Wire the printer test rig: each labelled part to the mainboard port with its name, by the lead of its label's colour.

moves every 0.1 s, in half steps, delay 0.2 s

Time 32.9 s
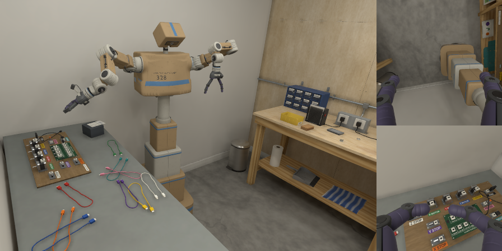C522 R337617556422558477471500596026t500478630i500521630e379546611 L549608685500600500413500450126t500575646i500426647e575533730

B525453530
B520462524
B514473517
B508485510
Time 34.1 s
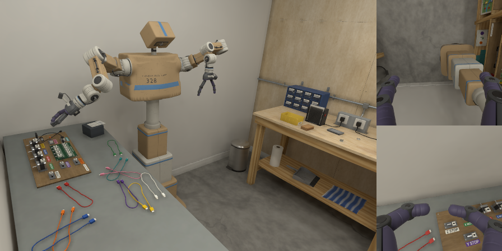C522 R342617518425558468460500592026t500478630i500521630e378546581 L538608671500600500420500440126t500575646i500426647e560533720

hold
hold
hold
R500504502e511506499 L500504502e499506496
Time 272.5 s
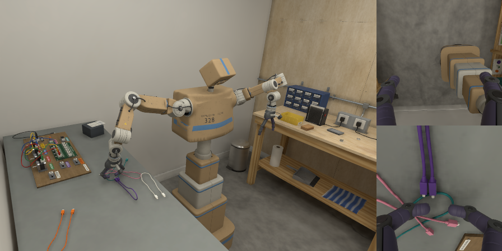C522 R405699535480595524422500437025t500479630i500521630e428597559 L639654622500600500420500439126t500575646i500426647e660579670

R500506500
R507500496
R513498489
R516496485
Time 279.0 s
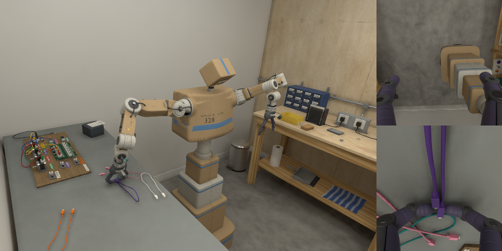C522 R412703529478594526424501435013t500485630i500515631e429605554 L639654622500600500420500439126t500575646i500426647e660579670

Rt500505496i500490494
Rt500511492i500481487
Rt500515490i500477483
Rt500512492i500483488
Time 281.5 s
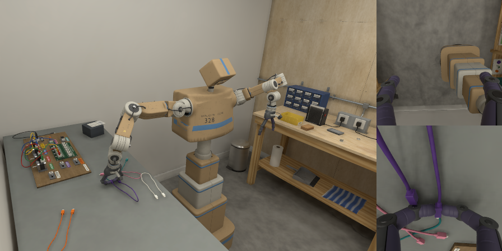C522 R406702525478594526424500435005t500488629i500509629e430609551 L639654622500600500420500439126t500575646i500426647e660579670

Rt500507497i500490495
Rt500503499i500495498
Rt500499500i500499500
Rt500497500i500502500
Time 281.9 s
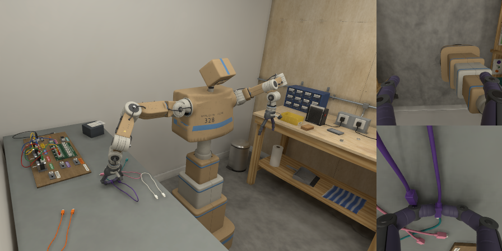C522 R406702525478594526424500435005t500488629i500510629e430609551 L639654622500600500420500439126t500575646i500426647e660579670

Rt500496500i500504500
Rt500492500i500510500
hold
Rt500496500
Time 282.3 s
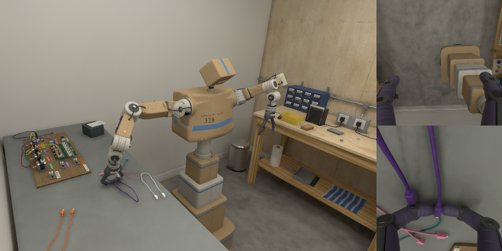C522 R406702525478594526424500435012t500484629i500512630e430609551 L639654622500600500420500439126t500575646i500426647e660579670

hold
hold
hold
Rt500500501
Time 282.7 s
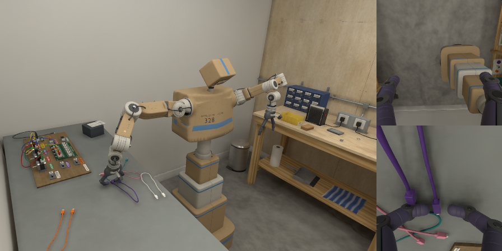C522 R406702525478594526424500435025t500479629i500520630e430609551 L639654622500600500420500439126t500575646i500426647e660579670

hold
hold
Rt500501500
R501496502498500500500
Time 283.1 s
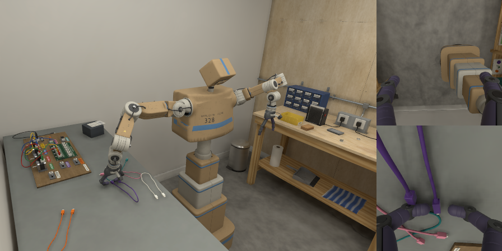C522 R406702525478594526424500435025t500479630i500520630e430609551 L639654622500600500420500439126t500575646i500426647e660579670

R504496501497494497500
R506496500495486497500
R509498498493482494500
R511498499493484494500
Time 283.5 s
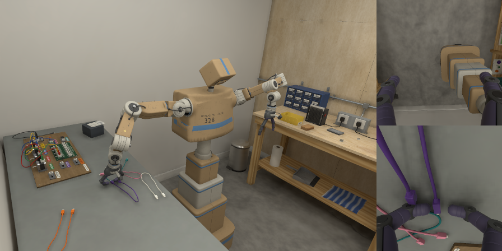C522 R407702525478594525426500433024t500479630i500520630e430607552 L639654622500600500420500439126t500575646i500426647e660579670

R508496500495490495500
Rt500499500
hold
hold
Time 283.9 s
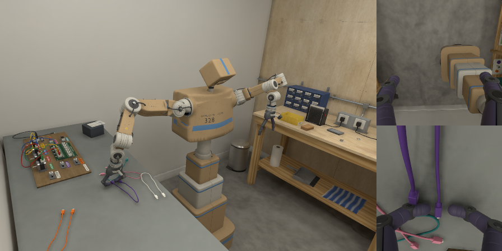C522 R409702524479596519433500426024t500479630i500520630e429603554 L639654622500600500420500439126t500575646i500426647e660579670

Rt500505500i500496501
hold
Rt500505500i500495500
Rt500503500i500495500
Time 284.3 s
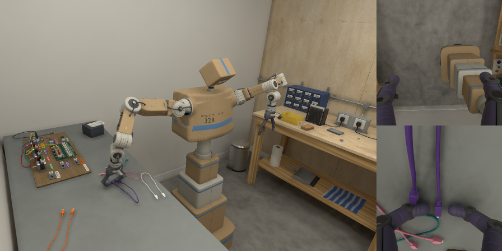C522 R409702524479596519433500426021t500481630i500519631e429603554 L639654622500600500420500439126t500575646i500426647e660579670

Rt500502500i500495500
Rt500503500i500495500
Rt500503500i500495500
Rt500504500i500495500
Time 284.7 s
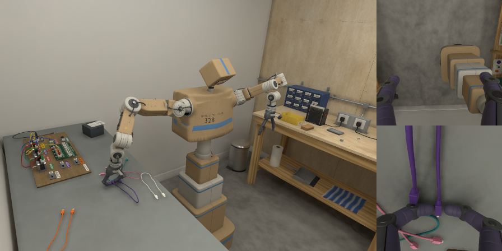C522 R409702524479596519433500426011t500485630i500513631e429603554 L639654622500600500420500439126t500575646i500426647e660579670

Rt500500499i500497499
Rt500506495i500488492
Rt500512491i500480485
Rt500515489i500477482
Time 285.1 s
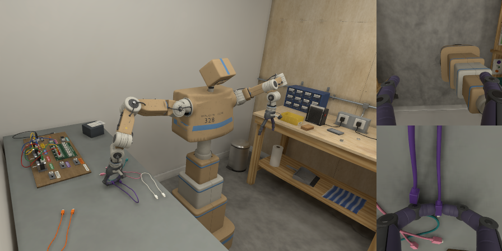C522 R409702524479596519433500426007t500487630i500510631e429603554 L639654622500600500420500439126t500575646i500426647e660579670

Rt500515490i500478483
Rt500516490i500476483
hold
Ri500476482
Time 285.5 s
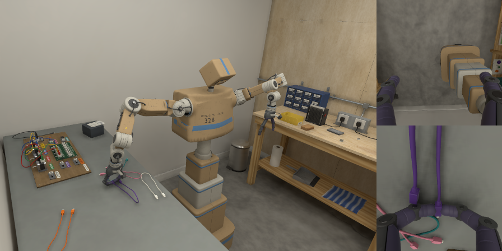C522 R409702524479596519433500426005t500488629i500509630e429603554 L639654622500600500420500439126t500575646i500426647e660579670

hold
R499494504
R501484504
R501464504500498500500
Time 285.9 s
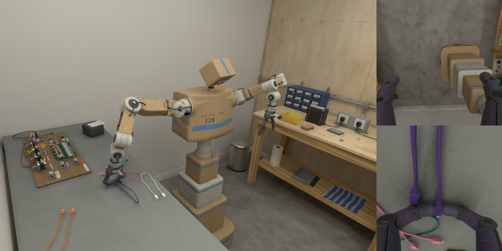C522 R409702524479596519433500426004t500488629i500509630e429603554 L639654622500600500420500439126t500575646i500426647e660579670

R499440506500492498500
R493418511503482497500
R485400517506464493500
R482390524509448490500e515418532
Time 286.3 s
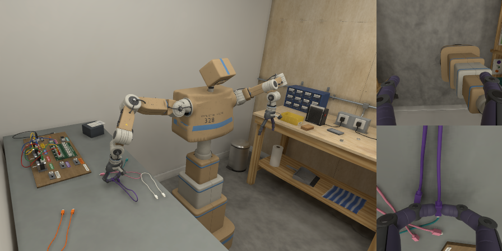C522 R408694524479596518436501423004t500488629i500509630e429596558 L639654622500600500420500439126t500575646i500426647e660579670

R483380527514438487500
R487376528515434487500
R492380525517434488500
R496380526521436489500
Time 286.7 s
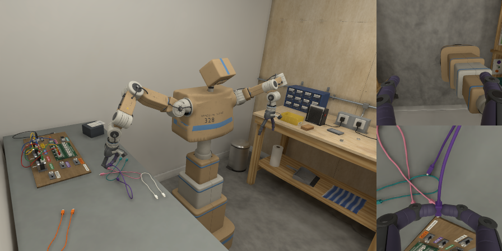C522 R405671528479596518469511405004t500488629i500509630e433578565 L639654622500600500420500439126t500575646i500426647e660579670

R502384527525446492500
R501396531527452492500
R482428539530462495500
R456460551533470500500
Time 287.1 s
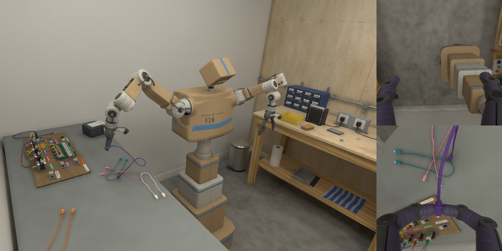C522 R404646534477595523512526404004t500488629i500509630e445565565 L639654622500600500420500439126t500575646i500426647e660579670

R433484564538474503500
R421492577542478504500
R425478585544480505500
R437458587547480503500
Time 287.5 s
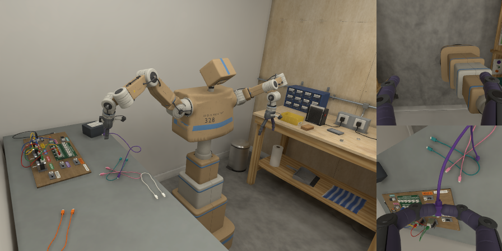C522 R394639545471587540532548419004t500488629i500509630e450567557 L639654622500600500420500439126t500575646i500426647e660579670

R447438588547480501500e524516461
R457426584548482499500
R466414580548484497500
R474406572547486495500
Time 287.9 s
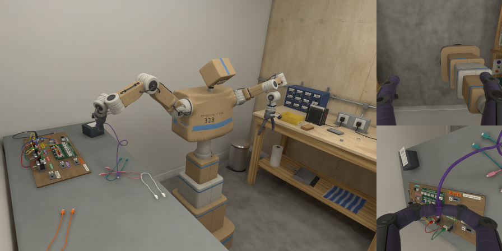C522 R381629563463570561541571443004t500488629i500509630e454570551 L639654622500600500420500439126t500575646i500426647e660579670

R482400566545488493500
R487398561544488490500
R493406554542488488500
R493430546539486483500
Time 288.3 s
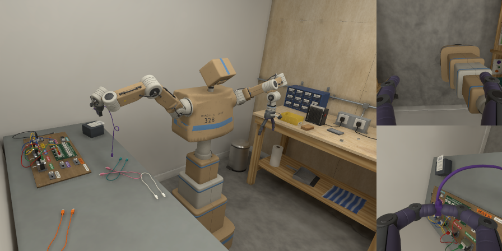C522 R375609577459549577549583474004t500488629i500509630e458573546 L639654622500600500420500439126t500575646i500426647e660579670

R485482535540480473500
R475538527538476464500
R467584517536470455500
R468608511535464451500
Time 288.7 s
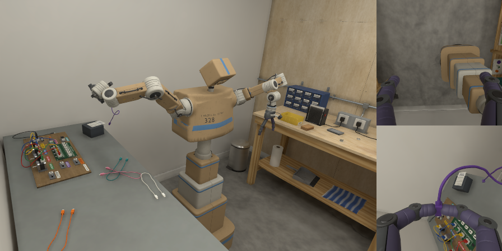C522 R373600585455533583563577504004t500488629i500509630e459574544 L639654622500600500420500439126t500575646i500426647e660579670

R476618506533462450500
R484618506532462452500
R491618504531462456500
R495620503529462460500
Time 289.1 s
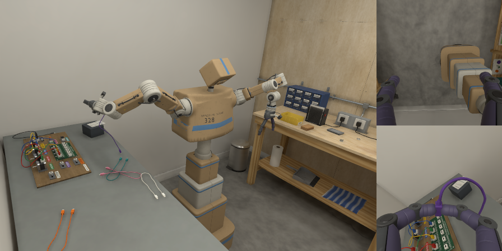C522 R366623587446529579580546538004t500488629i500509630e455580542 L639654622500600500420500439126t500575646i500426647e660579670

R499618504528464464500
R503612505524468469500
R505604505518474476500
R503580505510484484500
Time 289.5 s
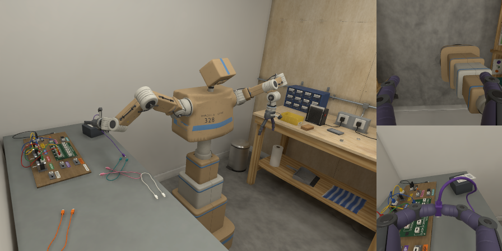C522 R365648587434529569575512566004t500488629i500509630e450590540 L639654622500600500420500439126t500575646i500426647e660579670

R503554505504492491500
R501530504
hold
hold
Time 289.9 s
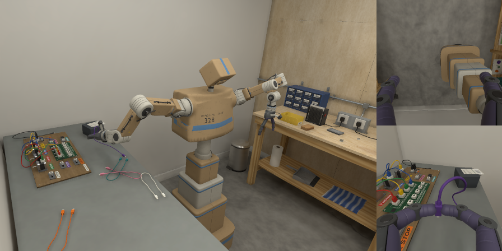C522 R366664587430531565568499573004t500488629i500509630e445597540 L639654622500600500420500439126t500575646i500426647e660579670

Rt500515490i500475480
hold
hold
B502496500
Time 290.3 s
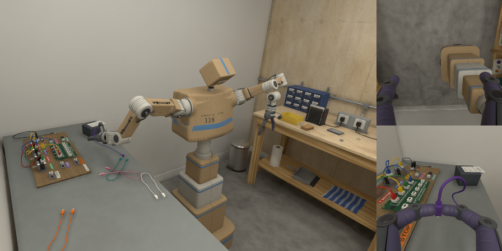C522 R365665587430531565568500573004t500488629i500509630e445597540 L639654622500600500420500439126t500575646i500426647e660579670

B505487500
B510474500
R497502497 B514460500
R493504494502500500500 B518451500
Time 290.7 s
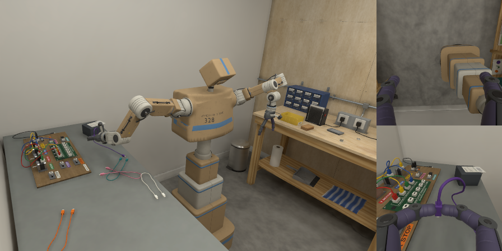C522 R364664585430532564568500573004t500488629i500509630e442597535 L637654619500600500420500439126t500575646i500426647e657579665

B520445500
B522440500
B522441500
B521445500
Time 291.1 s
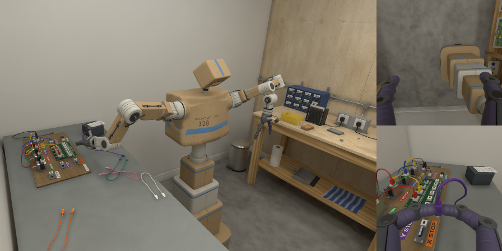C522 R352664565430531565568500573004t500488629i500509630e429598516 L625654600500600500420500439126t500575646i500426647e645579645

B517455500
B513464500
B508477500
B503490500
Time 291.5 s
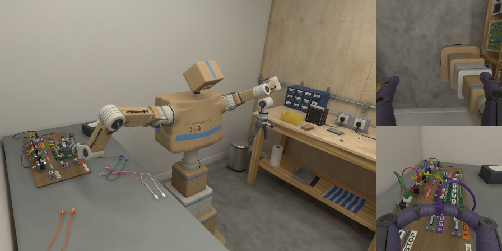C522 R339665545430531565568500573004t500488629i500509630e418597498 L612654580500600500420500439126t500575646i500426647e634579629

hold
hold
hold
hold
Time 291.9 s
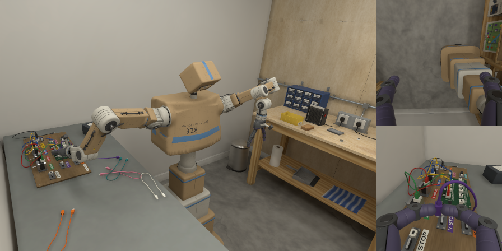C522 R337664543430531565568500573004t500488629i500509630e417597496 L611654578500600500420500439126t500575646i500426647e632579626

hold
hold
hold
hold
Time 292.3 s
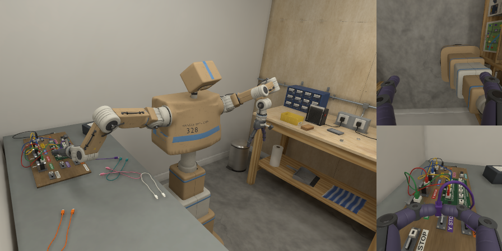C522 R337665542430531565568500573004t500488629i500509630e417598496 L610654577500600500420500439126t500575646i500426647e632579626

hold
hold
R497494514500502500500
R491490527500506500500
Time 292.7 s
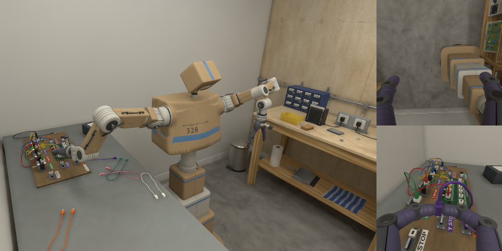C522 R337665542430531565568500573004t500488629i500509630e417597496 L610654577500600500420500439126t500575646i500426647e632579626

R482486547500510502500
R473486566500514502500
R466494588500518502500
R463506600500518500500
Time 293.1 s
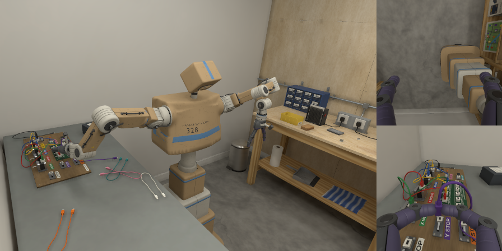C522 R334663551434530569573500569004t500488629i500509630e414599498 L610654577500600500420500439126t500575646i500426647e632579626

R467522607500518498500
R474538605502514499500
R484556597502510499500
R490564582502508499500
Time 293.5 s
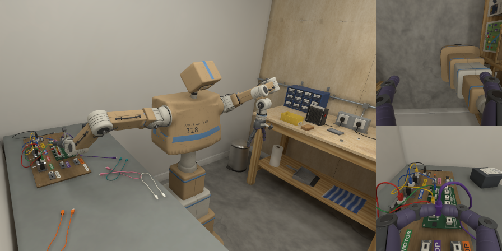C522 R327667572444530577581499559004t500488629i500509630e405608504 L610654577500600500420500439126t500575646i500426647e632579626

R496568557502504499500
R500566533
R502552515502500500500
R500534506
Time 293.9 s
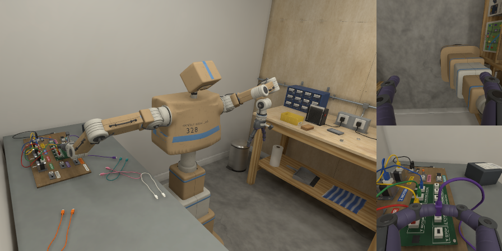C522 R325681584447529580583497556004t500488629i500509630e398621512 L610654577500600500420500439126t500575646i500426647e632579626

R500514502
hold
R501498502
hold
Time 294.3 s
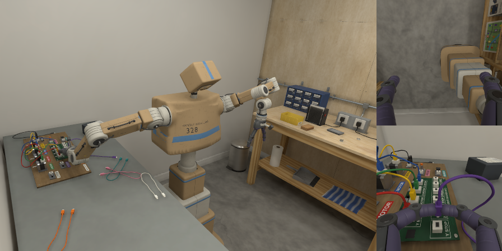C522 R325686585447528580583497555004t500488629i500509630e397625514 L610654577500600500420500439126t500575646i500426647e632579626

hold
hold
R500498502
hold
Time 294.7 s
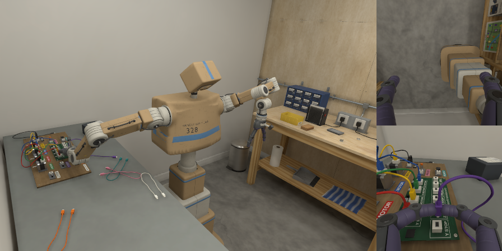C522 R325686585447528580583497556004t500488629i500509630e397625514 L610654577500600500420500439126t500575646i500426647e632579626

R499498504
R499498504
hold
hold
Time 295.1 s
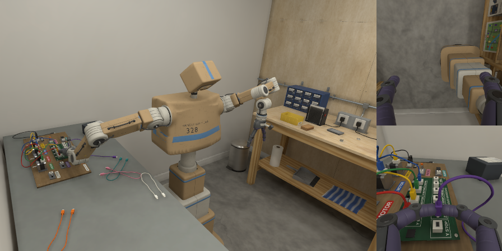C522 R325686585447528580583497556004t500488629i500509630e397626515 L610654577500600500420500439126t500575646i500426647e632579626

hold
Rt500515491i500475479
hold
hold
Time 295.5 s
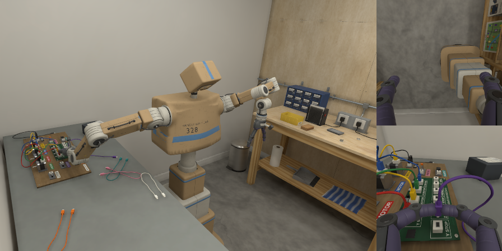C522 R325686585447528580583497556004t500488629i500509630e397626515 L610654577500600500420500439126t500575646i500426647e632579626

hold
hold
hold
R504510501496496501500
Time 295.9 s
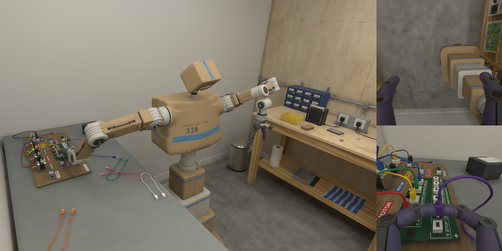C522 R325686585447528580583497556004t500488630i500509630e397626515 L610654577500600500420500439126t500575646i500426647e632579626

R504522501492492500500
R504522501
R501512502
R501506502
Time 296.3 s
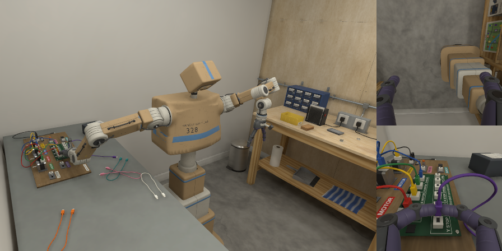C522 R326690585445530577581499558004t500488630i500509630e397626515 L610654577500600500420500439126t500575646i500426647e632579626

R501504502
R500502502
R500502502
R500504502
